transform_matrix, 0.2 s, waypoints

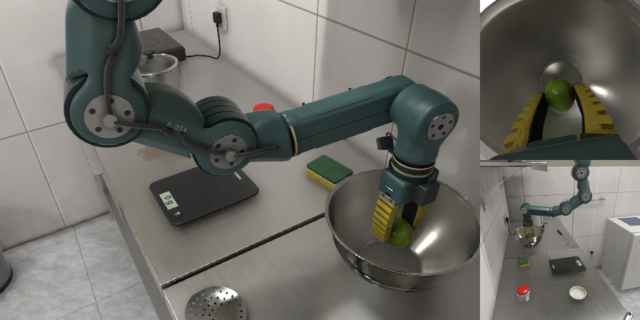R -121 -369 87, 2 1 -100, 0 -100 -1, 47. Camera -476 105 635, 73 -36 -58, -48 -88 -5
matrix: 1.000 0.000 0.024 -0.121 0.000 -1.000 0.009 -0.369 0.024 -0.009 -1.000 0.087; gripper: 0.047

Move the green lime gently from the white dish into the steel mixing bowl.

matrix: 1.000 -0.001 0.018 -0.122 -0.001 -1.000 0.002 -0.369 0.018 -0.002 -1.000 0.062; gripper: 0.045
